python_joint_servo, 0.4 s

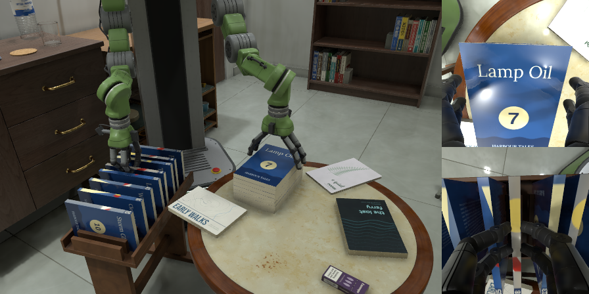R joints 8 -12 33 76 139 120 -14, 448 -251 538, 1 0 -100, -81 59 -1, 8, tips 18 -11 146, 18 13 146, -18 13 146, -18 -11 144. L joints 0 24 17 52 37 -112 -104, 596 196 560, 1 0 -100, 78 63 0, 126, tips 19 83 141, 18 -83 141, -18 -83 141, -18 83 142. Torso joints 505. Base. Camera 1478 -254 1150, -83 26 -49, 31 95 -4
right.servo_j([0.146, -0.205, 0.584, 1.332, 2.425, 2.103, -0.238])
right.gripper.move(0.008)
right.move_thumb(0.018, -0.011, 0.146)
right.move_index(0.018, 0.013, 0.146)
right.move_middle(-0.018, 0.013, 0.146)
right.move_ring(-0.018, -0.011, 0.144)
left.servo_j([-0.002, 0.424, 0.289, 0.903, 0.646, -1.962, -1.821])
left.gripper.move(0.126)
left.move_thumb(0.019, 0.083, 0.141)
left.move_index(0.018, -0.083, 0.141)
left.move_middle(-0.018, -0.083, 0.141)
left.move_ring(-0.018, 0.083, 0.142)
torso.move(0.505)
base.move(0.000, 0.000, 0.000)

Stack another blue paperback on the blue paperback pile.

right.servo_j([0.147, -0.225, 0.648, 1.347, 2.362, 2.206, -0.301])
right.gripper.move(0.000)
right.move_thumb(0.018, 0.012, 0.133)
right.move_index(0.018, -0.021, 0.126)
right.move_middle(-0.018, -0.020, 0.127)
right.move_ring(-0.018, 0.019, 0.128)
left.servo_j([0.010, 0.406, 0.366, 0.910, 0.761, -2.099, -1.745])
left.move_thumb(0.019, 0.084, 0.141)
left.move_index(0.018, -0.083, 0.142)
